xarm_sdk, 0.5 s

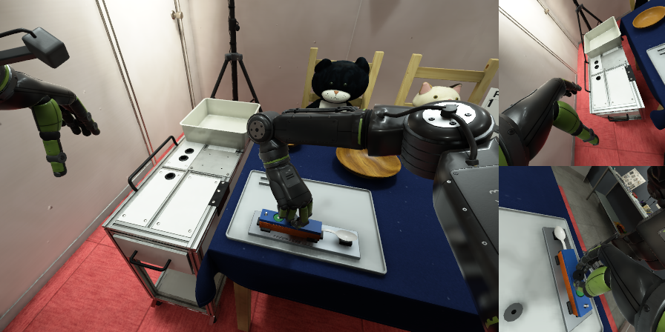R 444 -154 75, 0 -1 -100, -91 -41 0, 19, tips 14 30 124, 23 64 125, 6 65 125, -10 40 62, -21 40 56. L 461 243 295, 0 0 -100, -100 0 0, 96, tips 15 12 123, 21 -106 124, 4 -106 125, -13 -107 122, -28 -104 102. Base. Camera 107 -9 517, 77 -9 -63, -12 -99 0
right.set_servo_cartesian([444.0, -154.3, 74.5, 179.7, -0.5, -65.6])
right.set_gripper_position(172)
right.move_thumb(14.3, 30.1, 124.2)
right.move_index(23.5, 64.4, 125.2)
right.move_middle(6.1, 64.6, 124.6)
right.move_ring(-9.9, 40.4, 61.7)
right.move_little(-20.9, 39.6, 55.8)
left.set_servo_cartesian([460.9, 243.4, 294.8, 179.9, 0.0, -90.0])
left.set_gripper_position(850)
left.move_thumb(15.0, 12.0, 123.1)
left.move_index(21.1, -105.7, 124.2)
left.move_middle(4.0, -106.2, 125.3)
left.move_ring(-12.6, -106.9, 121.5)
left.move_little(-28.2, -104.4, 102.2)
base.move(0.0, 0.0, 0.0)

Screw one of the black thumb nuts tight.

right.set_servo_cartesian([444.3, -155.3, 73.6, 179.8, -0.6, -130.1])
right.set_gripper_position(37)
right.move_thumb(15.9, 41.3, 121.5)
right.move_index(22.7, 59.6, 124.1)
right.move_middle(6.0, 59.7, 122.9)
right.move_ring(-9.9, 41.3, 57.2)
right.move_little(-21.2, 40.7, 52.5)
left.set_servo_cartesian([461.0, 242.7, 295.0, 179.9, 0.1, -90.0])
base.move(0.1, 0.0, 0.0)
